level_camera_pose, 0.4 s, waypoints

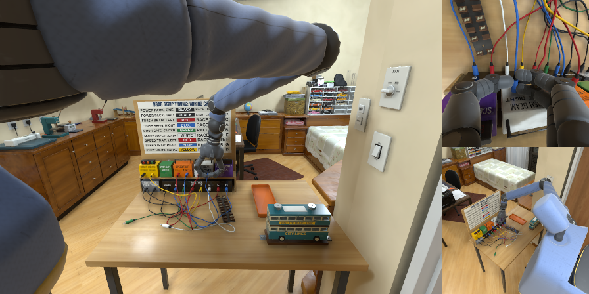R -77 447 907, -21 98 8, -98 -21 2, 2, tips 0 -15 159, 15 8 161, -15 12 161. Base. Camera 556, -1 31 95, 100 2 0
R481612477479598508402479502002t500500500i500500500m500500500 B500500500

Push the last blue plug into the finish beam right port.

R481611479479597508402479503000t500515490i500488493m500485492
